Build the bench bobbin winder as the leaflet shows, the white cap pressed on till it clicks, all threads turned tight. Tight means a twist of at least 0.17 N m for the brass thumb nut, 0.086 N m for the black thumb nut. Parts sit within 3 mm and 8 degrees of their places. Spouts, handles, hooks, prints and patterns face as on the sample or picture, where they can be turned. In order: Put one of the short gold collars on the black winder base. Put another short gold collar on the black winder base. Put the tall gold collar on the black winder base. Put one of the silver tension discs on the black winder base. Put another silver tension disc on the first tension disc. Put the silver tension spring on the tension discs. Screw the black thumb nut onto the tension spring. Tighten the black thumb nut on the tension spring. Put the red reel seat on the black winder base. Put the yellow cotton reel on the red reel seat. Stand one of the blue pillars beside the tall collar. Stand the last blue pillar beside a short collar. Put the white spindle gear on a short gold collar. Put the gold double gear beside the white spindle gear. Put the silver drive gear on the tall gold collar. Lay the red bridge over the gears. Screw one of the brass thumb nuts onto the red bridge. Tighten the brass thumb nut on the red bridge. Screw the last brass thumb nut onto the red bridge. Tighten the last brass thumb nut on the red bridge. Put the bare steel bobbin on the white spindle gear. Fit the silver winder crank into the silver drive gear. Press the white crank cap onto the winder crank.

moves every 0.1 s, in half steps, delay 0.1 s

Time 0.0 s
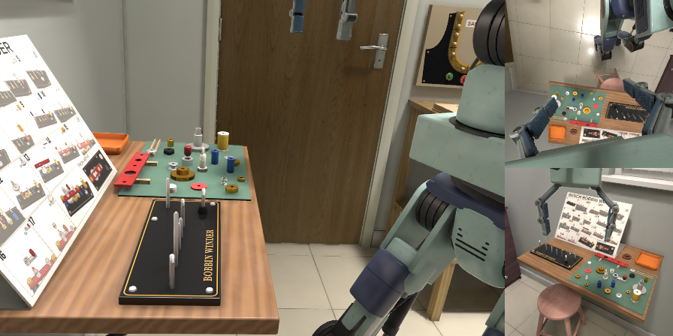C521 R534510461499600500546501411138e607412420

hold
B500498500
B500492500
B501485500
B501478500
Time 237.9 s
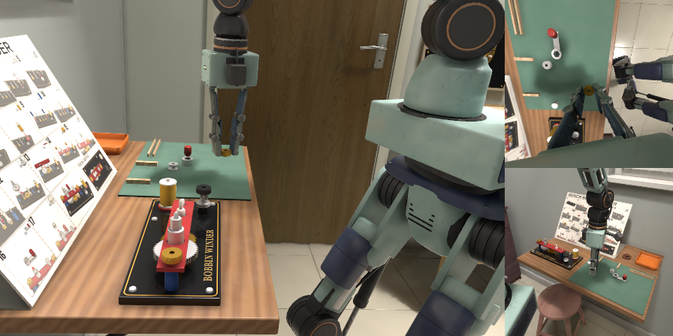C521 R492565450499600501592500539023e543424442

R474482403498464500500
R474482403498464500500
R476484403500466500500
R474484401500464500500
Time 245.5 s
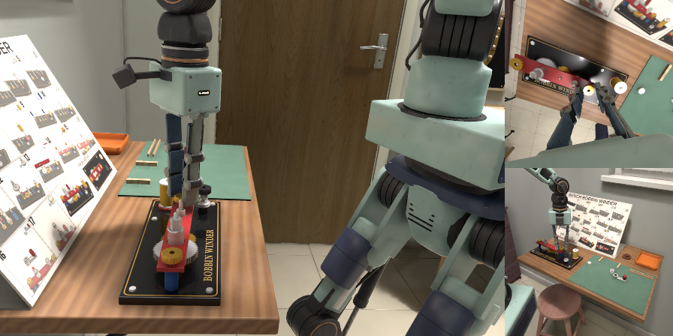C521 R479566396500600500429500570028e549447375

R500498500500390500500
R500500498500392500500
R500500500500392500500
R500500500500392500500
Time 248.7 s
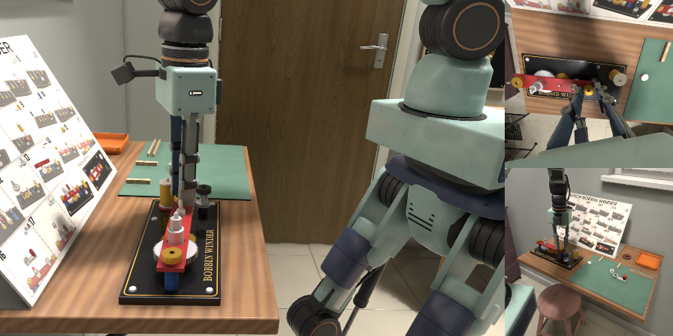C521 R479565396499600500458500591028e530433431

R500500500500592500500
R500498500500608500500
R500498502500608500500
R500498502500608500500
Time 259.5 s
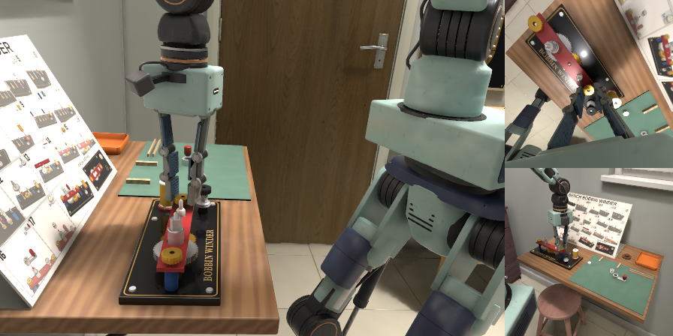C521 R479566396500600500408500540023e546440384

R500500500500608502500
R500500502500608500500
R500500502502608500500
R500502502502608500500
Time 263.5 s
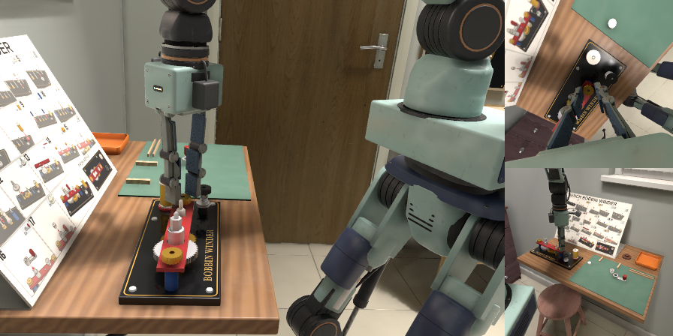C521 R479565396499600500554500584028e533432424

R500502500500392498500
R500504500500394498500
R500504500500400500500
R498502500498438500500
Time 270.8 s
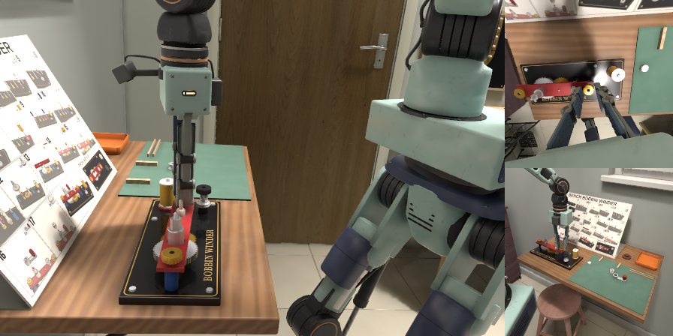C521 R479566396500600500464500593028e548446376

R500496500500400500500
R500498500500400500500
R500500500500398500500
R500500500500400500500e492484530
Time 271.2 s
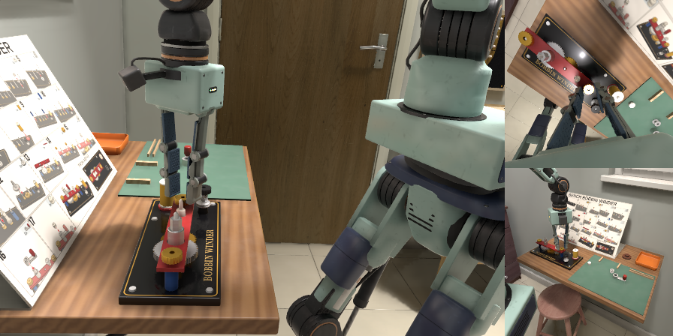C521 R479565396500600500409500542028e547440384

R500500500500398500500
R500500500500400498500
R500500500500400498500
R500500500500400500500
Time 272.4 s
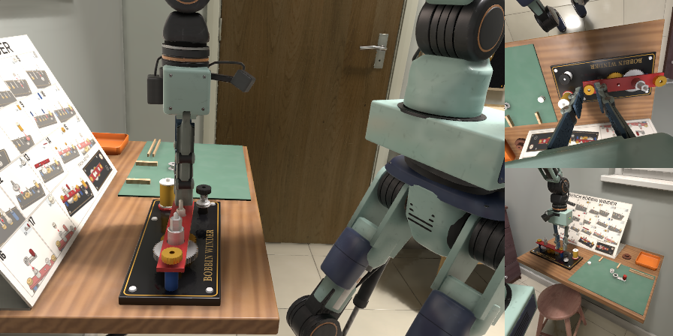C521 R479566396499600500528500404028e539432406

R500502500500406500500
R500500500500440500500
R500500500
hold
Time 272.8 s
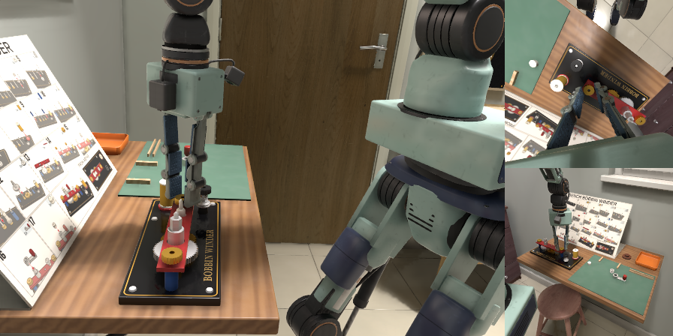C521 R479566396499600500580501440028e537432410

hold
R500502500500546498491
R500502500500590498500
R500500500500606500500
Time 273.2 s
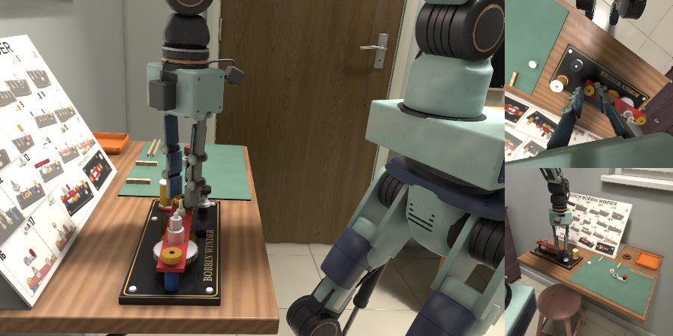C521 R479566396500600500571500430025e537432409

R500500500500608500500
R500500500500608500500
R500500500502602500500
R500500500502576500500
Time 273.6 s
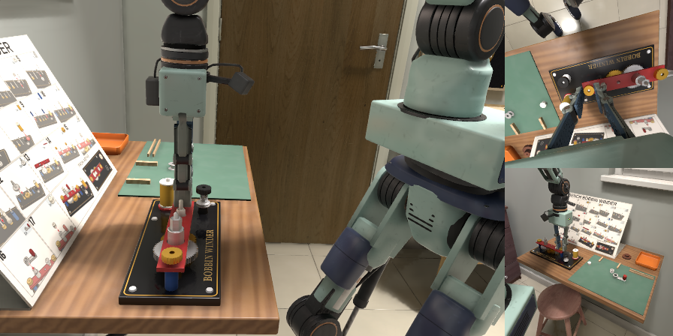C521 R479566396500600499499499400024e540433403

R500500500500550500500
R500500500500486500500
hold
hold
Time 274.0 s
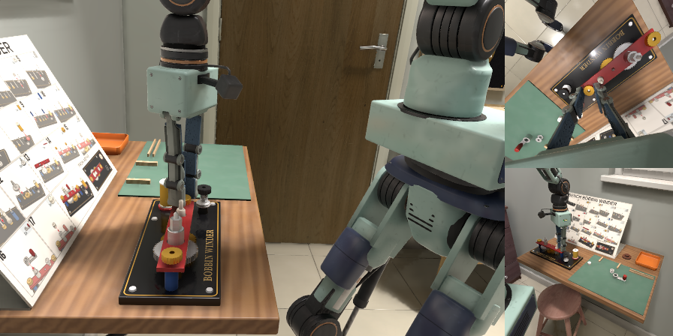C521 R479566395500600500469500405025e541434400

hold
hold
R500500500500512500490
R500500500500522500500
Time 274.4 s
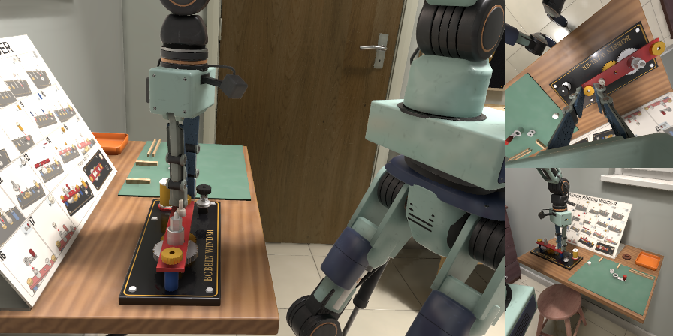C521 R479566395500600500474500403024e540434400

R500500500500526500500
R500500500500524500500
R500500500500516500500
hold
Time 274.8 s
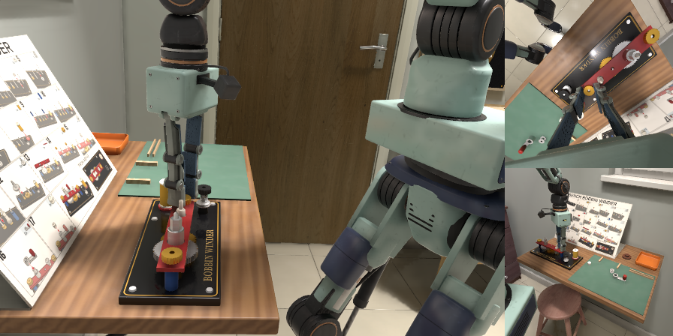C521 R479566395500600500458500409024e541434399

hold
R500500500500512500500
R500500500500522500500
R500500500500526500500
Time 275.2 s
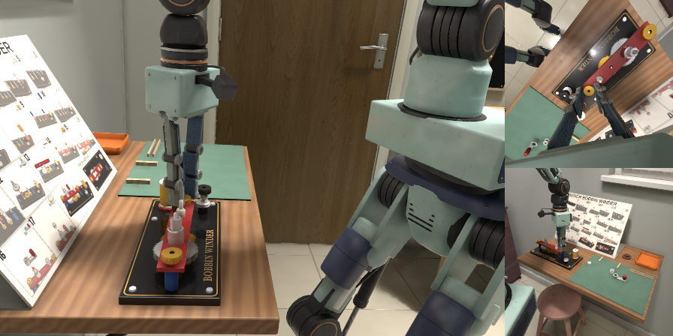C521 R479566395500600500451500413024e541434398

R500500500500524500500
hold
R500500500500504500500
hold
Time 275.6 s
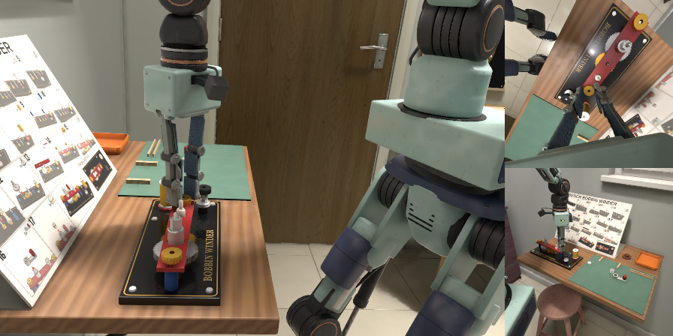C521 R479566395500600500440500420023e541434397

hold
R500500500500510500500
R500500500500522500500
R500500500500526500500
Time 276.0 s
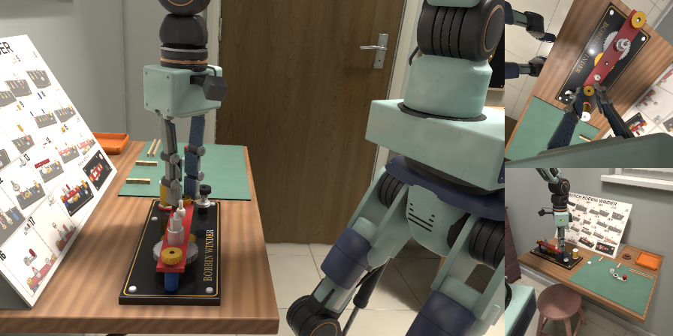C521 R479566395500600499436500423023e541435397

R500500500500524500500
R500500500500514500500
R500500500500506500500
hold
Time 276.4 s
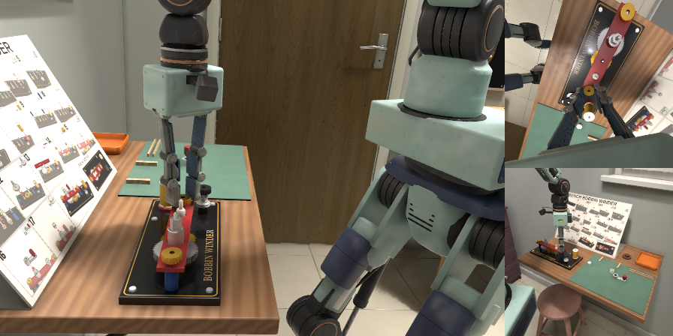C521 R479566395500600499427500432023e542435395

hold
R500500500500502500510
R500500500500502500505
hold
hold
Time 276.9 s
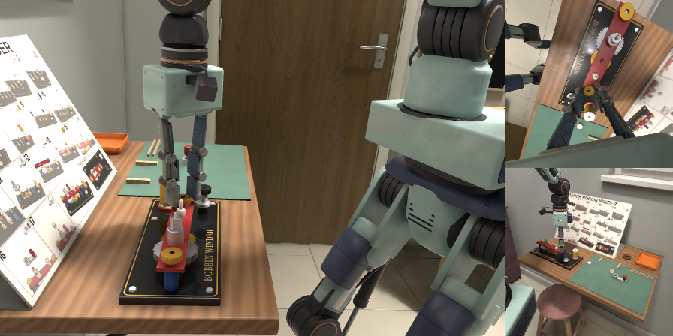C521 R479566396500600499426500432028e542435395

hold
hold
R500488502500496500505
R499474506500492500500
R496466521500482500500
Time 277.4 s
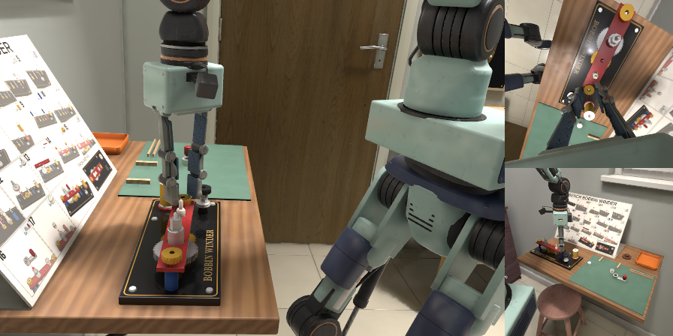C521 R479564396500600499427500431032e542435396

R492468540500472500500
R489476557500466500500
R487486566500464500500
R485494566500464500500
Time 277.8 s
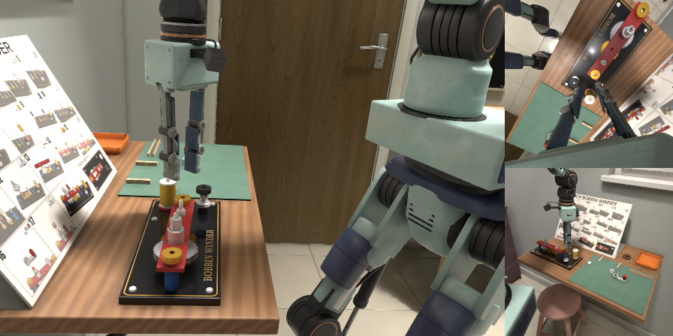C521 R477558406500600499444499417033e543431402

R487498566500464500500
R485500568500464500500
R485502566500466500500
R487504566500464500500
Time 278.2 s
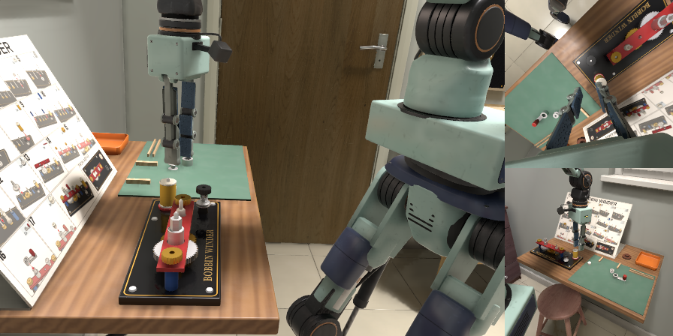C521 R473558421500600499469499405033e539430411

R487504566500464502500
R485504568500464502500
R485504568500464500500
R487504566500464500500
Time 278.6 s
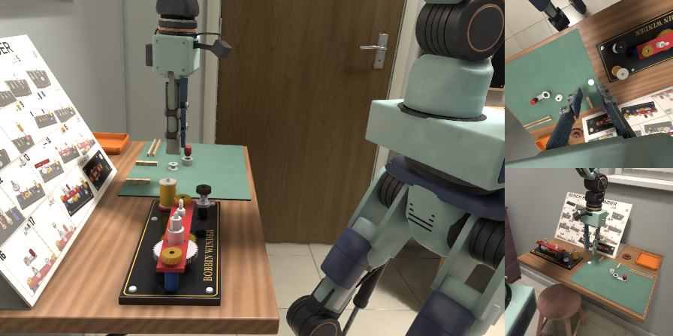C521 R470559435500600499496499400033e535430420

R487504566500464500500
R487510566500464502500e482512532
R487516566502464502500
R487526560502464500500
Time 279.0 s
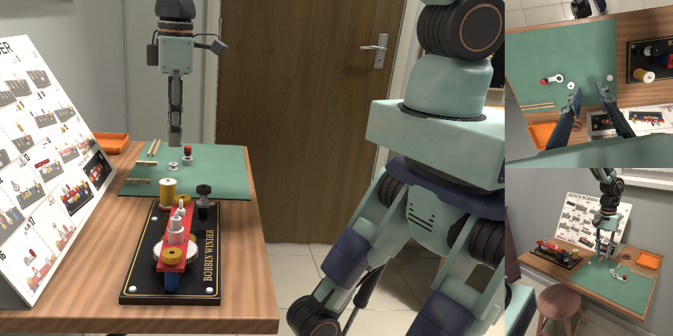C521 R467561450499600499523499403033e531433429

R487534556500466500500
R490544543500468502500
R495546527500470502500
R497538515500476502500
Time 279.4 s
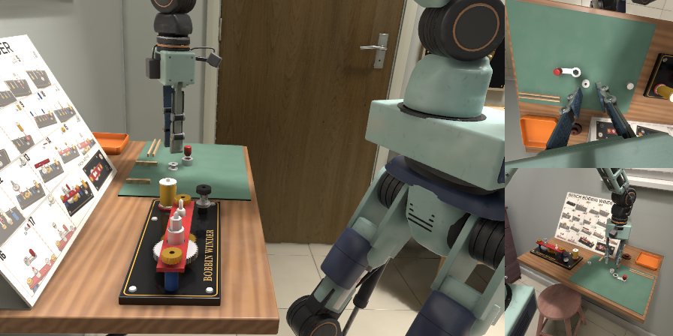C521 R465569461500600499547500412033e525438437

R499526506500486500500
R500512500
hold
hold
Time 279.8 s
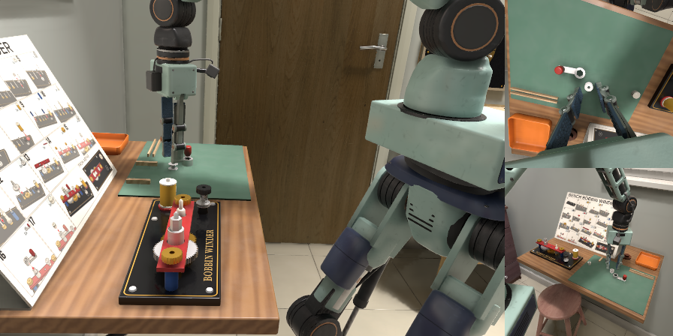C521 R464574462500600499555500417033e522441440

R500516500
R500530500
R500530500
R500520500500498502500
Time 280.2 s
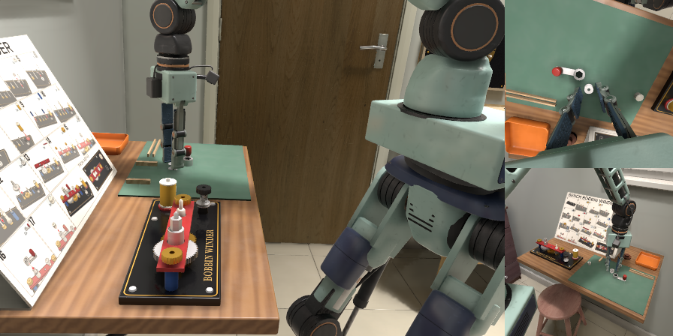C521 R464578462500600499555500416033e521443440

hold
hold
hold
R500504500500500500490
R500504500500500500490
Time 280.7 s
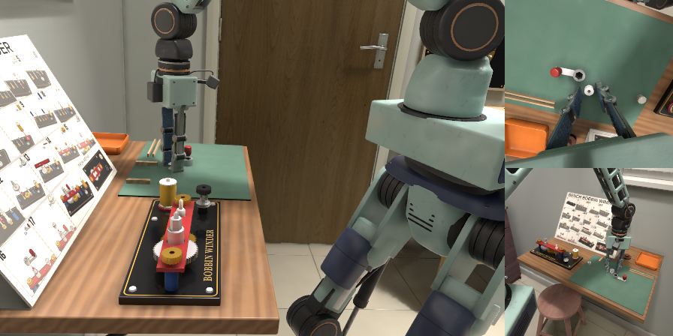C521 R464579462499600500556500417033e520444440

R500504500500500500490
R500502500500500500490
hold
R500502498
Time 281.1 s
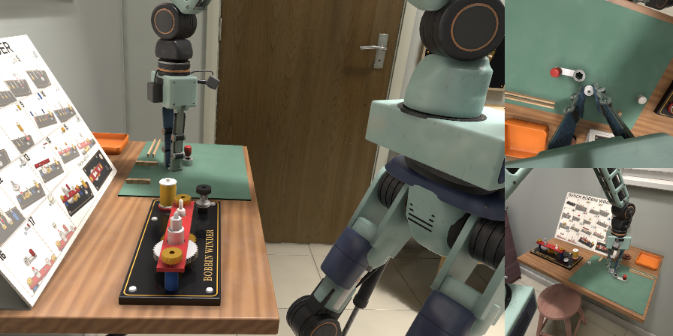C521 R464579462499600500556500417019e520444440

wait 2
R500490498500498500500
R501472496500494500500
R502444489500484500500
R505428476500476500500
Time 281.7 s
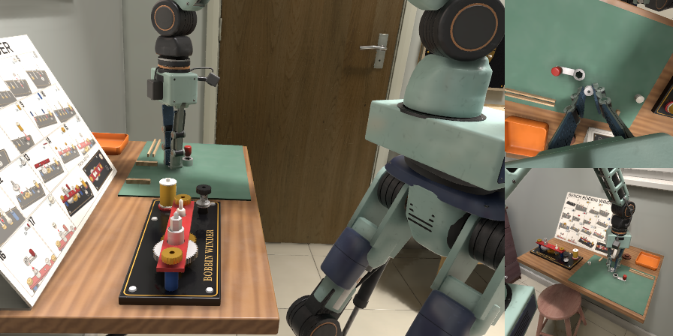C521 R464576462499600500557501418019e521442440

R511428451500470498500
R514438428500466498500
R516454409502464500500
R519472400500464500500
